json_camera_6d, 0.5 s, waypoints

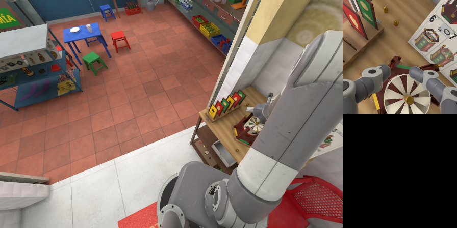R 543 -10 839, 31 0 95, 92 27 -30, 28, tips 0 -27 175, 30 116 164, 0 25 178, -30 114 166. Base. Camera 924, 0 -51 -86
{"arm": {"position": [0.543, -0.010, 0.839], "rotation": [0.253, -0.964, -0.083, 0.917, 0.267, -0.296], "gripper": 0.028, "thumb": [0.000, -0.027, 0.175], "index": [0.030, 0.116, 0.164], "middle": [0.000, 0.025, 0.178], "ring": [-0.030, 0.114, 0.166]}, "base": [0.000, 0.000, 0.000]}

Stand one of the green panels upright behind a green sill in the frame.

{"arm": {"position": [0.539, -0.068, 0.866], "rotation": [0.044, -0.988, 0.147, 0.968, 0.006, -0.251], "gripper": 0.029, "thumb": [0.000, -0.027, 0.175], "index": [0.030, 0.124, 0.156], "middle": [0.000, 0.025, 0.178], "ring": [-0.030, 0.124, 0.157]}, "base": [0.000, 0.000, 0.000]}
